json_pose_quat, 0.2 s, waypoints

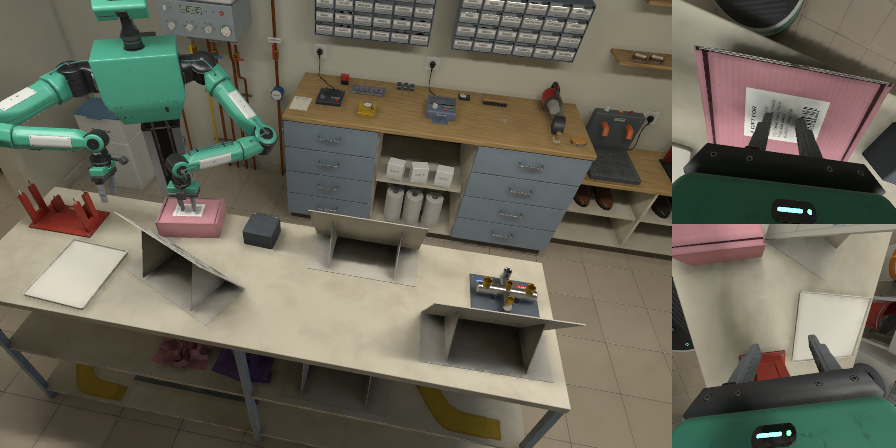R 501 -168 198, 27 -7 -96, 93 -24 28, 70. L 520 100 92, 2 0 -100, 27 96 0, 36. Base. Camera 1946 270 1308, -68 22 -70, 27 96 4
{"right": {"position": [0.501, -0.168, 0.198], "rotation": [0.112, 0.783, 0.606, 0.088], "gripper": 0.070}, "left": {"position": [0.520, 0.100, 0.092], "rotation": [0.011, 0.134, 0.991, 0.000], "gripper": 0.036}, "base": [0.000, 0.000, 0.000]}

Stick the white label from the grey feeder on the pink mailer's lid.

{"right": {"position": [0.501, -0.168, 0.199], "rotation": [0.115, 0.782, 0.606, 0.090]}, "left": {"position": [0.520, 0.100, 0.103], "rotation": [0.010, 0.134, 0.991, 0.001]}}
